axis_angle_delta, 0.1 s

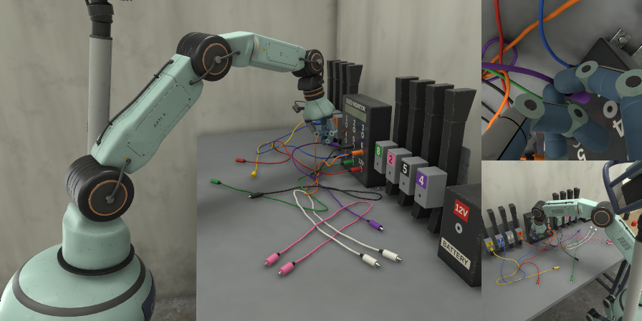R 574 296 91, 25 -1 -97, 97 3 25, 14, tips 0 28 102, 10 -3 135, -3 -6 135. Base. Camera 199 -788 447, 9 94 -33, 99 -12 -6

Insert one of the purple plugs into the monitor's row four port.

position: 0.1 -0.1 0.1; rotation: 0.00 -0.65 0.76 7.0; gripper: 1.8; thumb: 0.0 0.0 0.0; index: -1.7 0.0 -1.1; middle: 1.5 -0.3 -1.1
base: 0.0 0.0 0.0
